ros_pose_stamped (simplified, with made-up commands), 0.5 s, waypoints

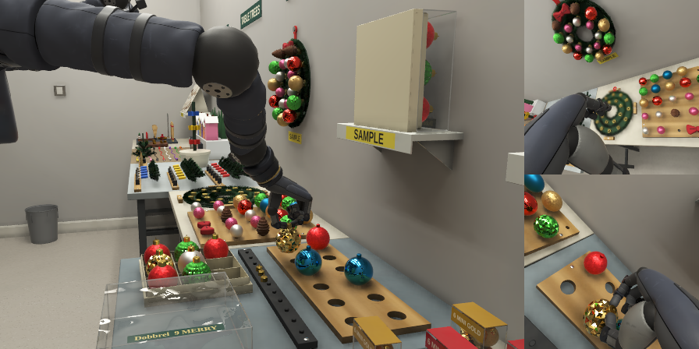R 601 -300 77, 2 -1 -100, 97 -25 2, 2, tips 17 34 106, 18 58 108, 7 44 68, -10 41 61, -22 40 55. L 559 170 427, 0 0 -100, -100 0 0, 96, tips 15 12 123, 21 -106 124, 4 -106 125, -13 -107 122, -28 -104 102. Base. Camera -111 -965 377, 68 72 -18, 73 -69 0
right_pose: {position: {x: 0.6006, y: -0.2998, z: 0.0765}, orientation: {x: 0.792, y: 0.610, z: 0.006, w: 0.009}}
right_gripper: {position: 0.0023}
right_thumb: {thumb_x: 0.0174, thumb_y: 0.0335, thumb_z: 0.1061}
right_index: {index_x: 0.0183, index_y: 0.0579, index_z: 0.1081}
right_middle: {middle_x: 0.0068, middle_y: 0.0437, middle_z: 0.0684}
right_ring: {ring_x: -0.0100, ring_y: 0.0413, ring_z: 0.0611}
right_little: {little_x: -0.0217, little_y: 0.0404, little_z: 0.0554}
left_pose: {position: {x: 0.5589, y: 0.1697, z: 0.4274}, orientation: {x: 0.707, y: -0.707, z: -0.001, w: 0.001}}
left_gripper: {position: 0.0960}
left_thumb: {thumb_x: 0.0151, thumb_y: 0.0120, thumb_z: 0.1231}
left_index: {index_x: 0.0211, index_y: -0.1057, index_z: 0.1242}
left_middle: {middle_x: 0.0040, middle_y: -0.1062, middle_z: 0.1253}
left_ring: {ring_x: -0.0125, ring_y: -0.1069, ring_z: 0.1215}
left_little: {little_x: -0.0281, little_y: -0.1044, little_z: 0.1022}
base: {forward: 0.0000, left: 0.0000, turn_left: 0.000}

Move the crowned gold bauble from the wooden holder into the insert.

right_pose: {position: {x: 0.4993, y: -0.2513, z: 0.0865}, orientation: {x: 0.738, y: 0.675, z: 0.013, w: 0.012}}
right_gripper: {position: 0.0002}
right_thumb: {thumb_x: 0.0173, thumb_y: 0.0349, thumb_z: 0.1051}
right_index: {index_x: 0.0183, index_y: 0.0549, index_z: 0.1067}
right_middle: {middle_x: 0.0067, middle_y: 0.0437, middle_z: 0.0683}
right_ring: {ring_x: -0.0100, ring_y: 0.0415, ring_z: 0.0611}
right_little: {little_x: -0.0214, little_y: 0.0404, little_z: 0.0553}
left_pose: {position: {x: 0.5588, y: 0.1699, z: 0.4274}, orientation: {x: 0.707, y: -0.707, z: -0.001, w: 0.001}}
